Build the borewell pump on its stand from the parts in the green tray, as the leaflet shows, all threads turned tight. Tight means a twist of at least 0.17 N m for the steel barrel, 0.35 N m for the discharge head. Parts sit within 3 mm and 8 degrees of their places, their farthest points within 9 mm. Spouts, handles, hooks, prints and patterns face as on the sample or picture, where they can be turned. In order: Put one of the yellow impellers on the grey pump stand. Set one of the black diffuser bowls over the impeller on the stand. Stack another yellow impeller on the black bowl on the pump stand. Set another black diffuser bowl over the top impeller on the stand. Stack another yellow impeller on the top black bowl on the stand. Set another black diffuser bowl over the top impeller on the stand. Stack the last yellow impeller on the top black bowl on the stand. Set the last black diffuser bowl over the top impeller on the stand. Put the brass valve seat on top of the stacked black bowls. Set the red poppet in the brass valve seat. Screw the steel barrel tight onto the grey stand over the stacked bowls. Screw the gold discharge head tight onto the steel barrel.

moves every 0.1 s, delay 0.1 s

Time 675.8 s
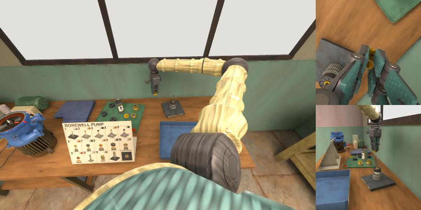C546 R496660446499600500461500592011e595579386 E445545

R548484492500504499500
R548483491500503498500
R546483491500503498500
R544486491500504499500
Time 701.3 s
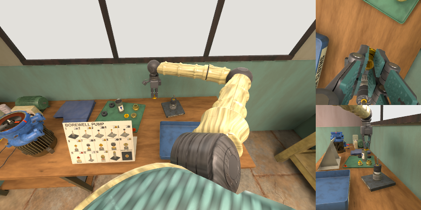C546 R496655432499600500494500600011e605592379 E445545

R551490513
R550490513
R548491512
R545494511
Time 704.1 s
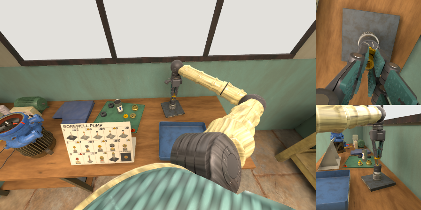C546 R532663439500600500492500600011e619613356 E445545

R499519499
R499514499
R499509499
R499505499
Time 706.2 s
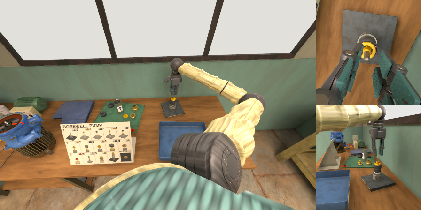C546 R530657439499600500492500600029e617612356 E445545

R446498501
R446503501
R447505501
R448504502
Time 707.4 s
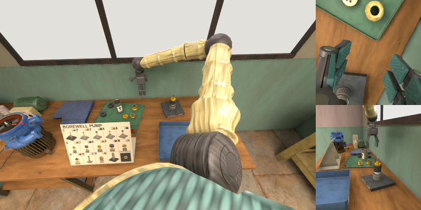C546 R464658442501600500492500600064e564554393 E445545

R447507504
R447507505
R448508506
R449508506
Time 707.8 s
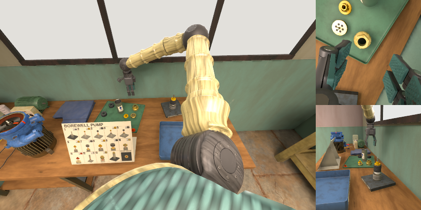C546 R442660445501600500492500600064e539548400 E445545

R450508507
R451509508
R449509507
R446506504
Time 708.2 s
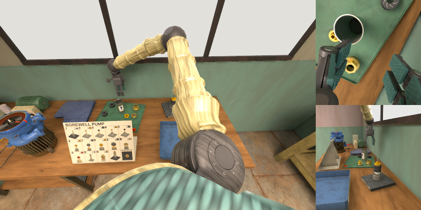C546 R420663449501600499492501600064e516550403 E445545

R447506502
R450508501
R462516502
R477526503
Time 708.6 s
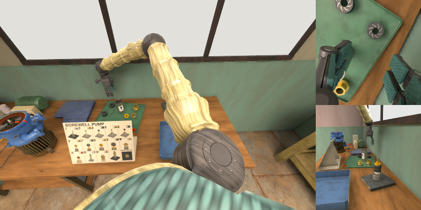C545 R398667450501600499492501600064e494557400 E445545

R491533503
R498534501
R500534500
R500534499
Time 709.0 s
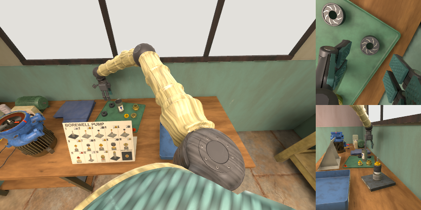C546 R391680450500600499492501600064e484567397 E445545

R500531500501500500500
R501525500
R501514500
R500505499
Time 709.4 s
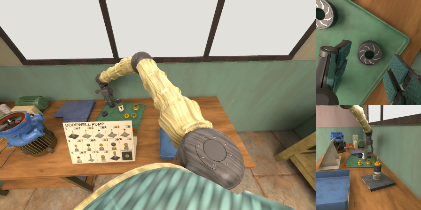C546 R391694450500600499492501600064e481576396 E445545

hold
hold
hold
hold
hold
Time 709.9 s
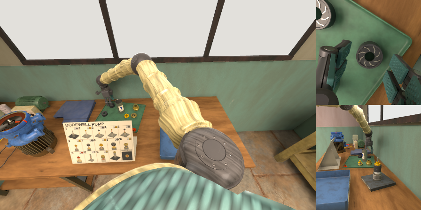C546 R391695450500600500492500600064e480577396 E445545

R501498500
hold
hold
R500499499
hold
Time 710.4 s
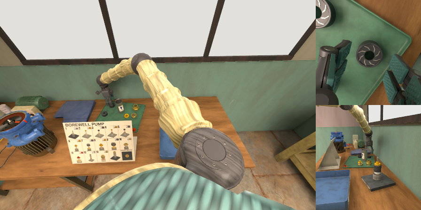C546 R391695451500600500492500600064e481577396 E445545

R500502499500500500497
R500512500
R499520501
R499519501
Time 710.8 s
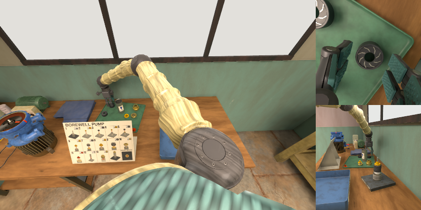C546 R391698451500600500492500600061e480579396 E445545

R499511500
R500504499
hold
R500499499501500500483
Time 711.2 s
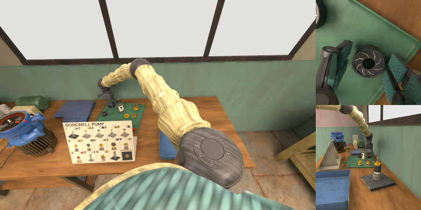C546 R391703451500600500492500600061e478584395 E445545

hold
hold
hold
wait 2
R500488500
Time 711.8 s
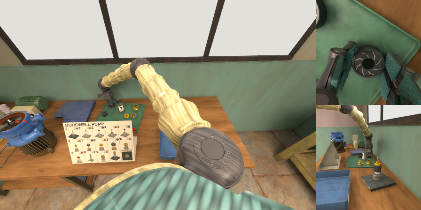C546 R391703451500600500492500600048e478583395 E445545

R500475500
R500461499
R500452498e511467504
R500448499e511466503
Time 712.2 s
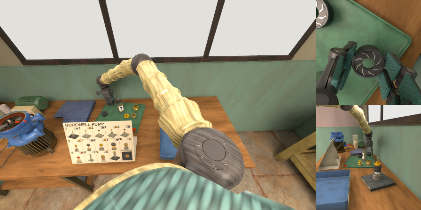C546 R391693451500600501492499600048e481576397 E445545

R501447500e512467502
R508450499e517467503
R518456498499500500500
R534469498
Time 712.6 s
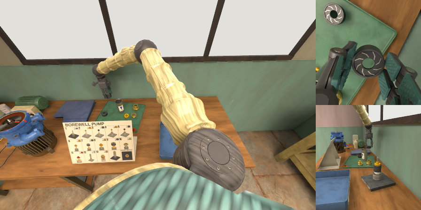C546 R393671451500600501492499600048e488560398 E445545

R547484497
R552493496
R552494496
R552494496
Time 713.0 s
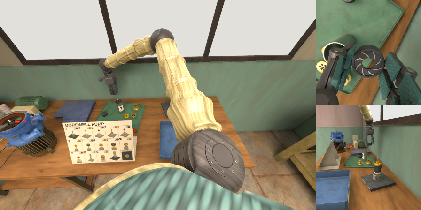C546 R411661450499600501492499600048e508551402 E445545

R553493495
R554494495
R553494496
R553495497
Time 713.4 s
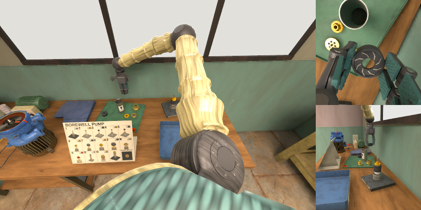C546 R434659449499600501492499600048e533548403 E445545

R552495496
R552494495
R553494496
R554494496
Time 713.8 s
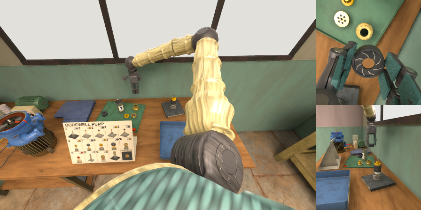C546 R457656447499600501492499600048e558551400 E445545

R553495496
R550495497
R546495497
R543496496
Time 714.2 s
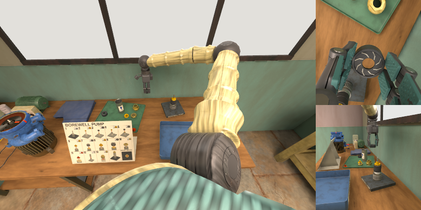C546 R480654446499600501492499600048e584565393 E445545

R542496495e539555476
R545494495e535554473
R548493495e531551471
R551493495e530547468
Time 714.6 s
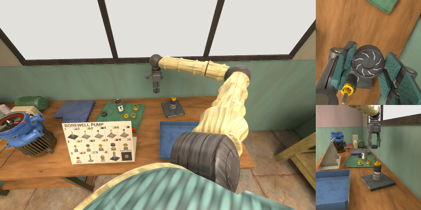C546 R499652444499600500492500600048e602590380 E445545

R551493494e526541468
R550494493
R545498493
R537504493
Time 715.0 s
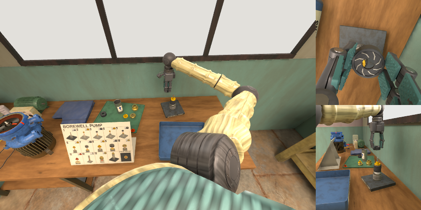C546 R520650440499600500492500600048e612609363 E445545

R521511494
R508515496
R501512497
R499506497
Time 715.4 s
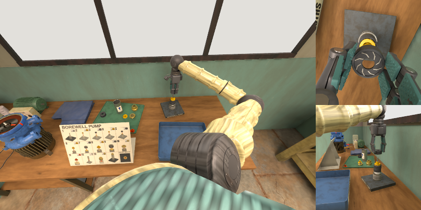C546 R530655437500600500492500600048e616615353 E445545

R499503498
R499502498
R499501499
hold
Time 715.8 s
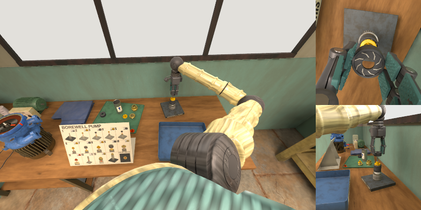C546 R531657437500600500492500600048e616615353 E445545

hold
hold
hold
R499501500
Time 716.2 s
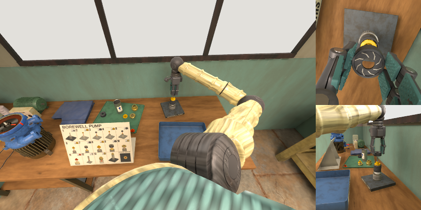C546 R531657437500600500492500600048e617615354 E445545

R499502500
hold
hold
R500506499
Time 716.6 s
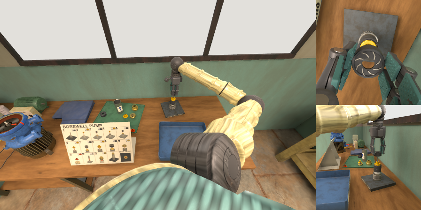C546 R532657439500600500492500600048e617615355 E445545

R500510499
R500512500
R500512500
R500518500
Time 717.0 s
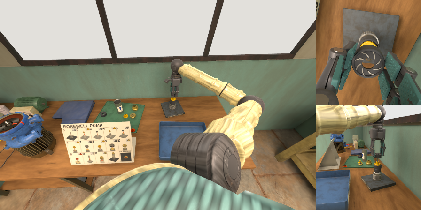C546 R532660439500600500492500600048e618615355 E445545

R499524499e499507498
R499522499
R500516499500500501500
R500511499
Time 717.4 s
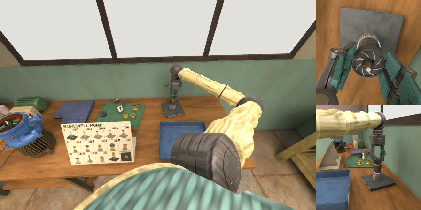C546 R532669440500600500492500600048e618617355 E445545

R500508499
R499504499
R499502499
hold
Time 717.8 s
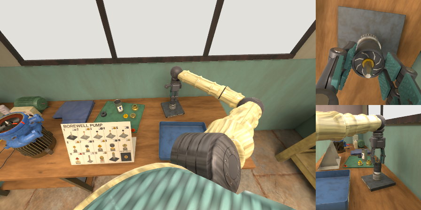C546 R532672440500600500492500600048e618618355 E445545

hold
R500501500500500500500
hold
hold
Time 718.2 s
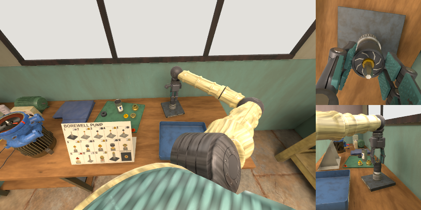C546 R533672441500600501492499600048e619617356 E445545

hold
R500501500500500500513
hold
hold
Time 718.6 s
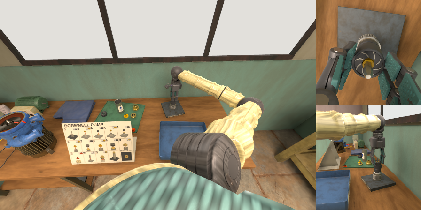C546 R534672441500600500492500600051e619617356 E445545

hold
R500495499
R499485499
R498474498
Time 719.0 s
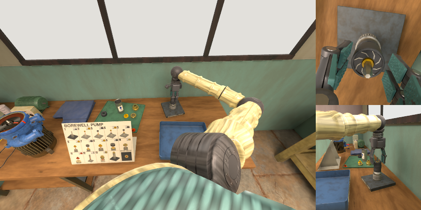C546 R534672442500600500492500600061e619617356 E445545

R497461498
R490460496499501499500
R471475491499503499500
R456495488500504500500
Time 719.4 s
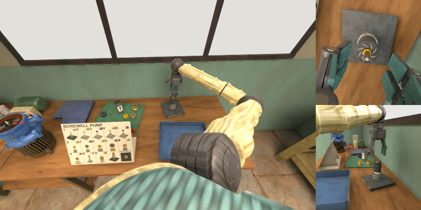C546 R531658440500600500493500600061e617614357 E445545

R450506487500505500500e482484524
R450512487500506500470e480481525
R449515487500506500500
R450515487500505500500
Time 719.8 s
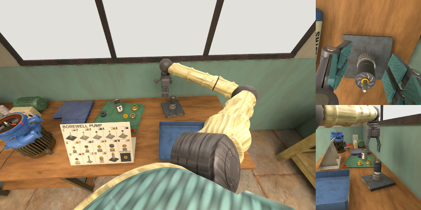C546 R510659434500600500501500600061e609606366 E445545

R451515488500505501500
R454514489500505501500
R462512491500504501500
R467511493500504501500
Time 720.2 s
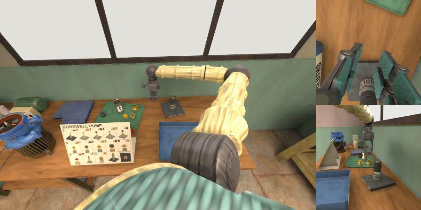C546 R489666429501600500508500600031e595583380 E445545

R467511493500504501500
R463512493500504501500
R459514492500505501500
R455515492500505501500
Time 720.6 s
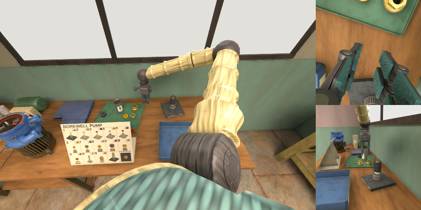C546 R474670426501600500514500599031e575559391 E445545

R454517492500505501500
R453518491500504501500
R453519492
R453519494500502501500
